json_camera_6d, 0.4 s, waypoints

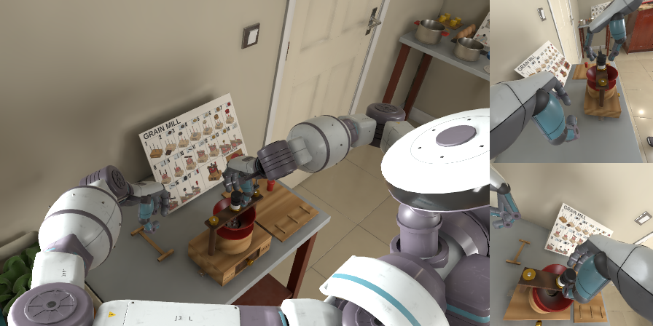R -19 91 1373, -12 74 66, -48 -62 62, 46, tips 21 26 153, 34 93 154, 9 91 154. L -233 161 1297, 19 80 57, -27 61 -75, 14, tips 24 -34 133, 26 -83 135, 9 -54 93. Base. Camera 1992, 11 -75 -65
{"right": {"position": [-0.019, 0.091, 1.373], "rotation": [-0.872, 0.241, -0.426, -0.475, -0.625, 0.620], "gripper": 0.046, "thumb": [0.021, 0.026, 0.153], "index": [0.034, 0.093, 0.154], "middle": [0.009, 0.091, 0.154]}, "left": {"position": [-0.233, 0.161, 1.297], "rotation": [0.944, 0.010, -0.331, -0.269, 0.606, -0.748], "gripper": 0.014, "thumb": [0.024, -0.034, 0.133], "index": [0.026, -0.083, 0.135], "middle": [0.009, -0.054, 0.093]}, "base": [0.000, 0.000, 0.000]}

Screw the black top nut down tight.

{"right": {"position": [-0.021, 0.091, 1.368], "rotation": [-0.877, 0.243, -0.414, -0.470, -0.614, 0.634], "gripper": 0.043, "thumb": [0.021, 0.027, 0.153], "index": [0.034, 0.090, 0.154], "middle": [0.009, 0.090, 0.154]}, "left": {"position": [-0.233, 0.161, 1.297], "rotation": [0.944, 0.010, -0.331, -0.269, 0.606, -0.749], "gripper": 0.014, "thumb": [0.024, -0.034, 0.133], "index": [0.025, -0.083, 0.135], "middle": [0.009, -0.054, 0.093]}, "base": [0.000, 0.000, 0.000]}
